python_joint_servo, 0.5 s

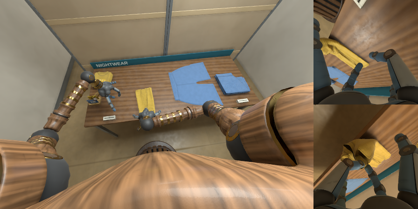R joints 41 41 -129 119 -5 -94 94, 452 21 109, 58 0 -81, 81 1 58, 0, tips 0 -11 177, 116 0 177, 0 8 176, -115 0 177. L joints 66 49 -89 95 66 -85 -63, 643 275 160, 0 -34 -94, 0 94 -34, 35, tips 0 27 179, 146 0 157, 0 -27 179, -145 0 158. Torso joints 546. Base. Camera 98 -8 970, 44 -7 -89, -16 -99 0
right.servo_j([0.711, 0.712, -2.245, 2.084, -0.089, -1.647, 1.645])
right.gripper.move(0.000)
right.move_thumb(0.000, -0.011, 0.177)
right.move_index(0.116, 0.000, 0.177)
right.move_middle(0.000, 0.008, 0.176)
right.move_ring(-0.115, 0.000, 0.177)
left.servo_j([1.145, 0.849, -1.554, 1.651, 1.154, -1.475, -1.100])
left.gripper.move(0.035)
left.move_thumb(0.000, 0.027, 0.179)
left.move_index(0.146, 0.000, 0.157)
left.move_middle(0.000, -0.027, 0.179)
left.move_ring(-0.145, 0.000, 0.158)
torso.move(0.546)
base.move(0.000, 0.000, 0.000)

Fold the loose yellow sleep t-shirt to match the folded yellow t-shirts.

right.servo_j([0.685, 0.716, -1.964, 2.043, 0.303, -1.651, 1.438])
right.move_thumb(0.000, 0.014, 0.159)
right.move_middle(0.000, -0.026, 0.148)
left.servo_j([1.145, 0.850, -1.554, 1.653, 1.154, -1.477, -1.098])
left.move_index(0.145, 0.000, 0.157)
left.move_ring(-0.146, 0.000, 0.158)
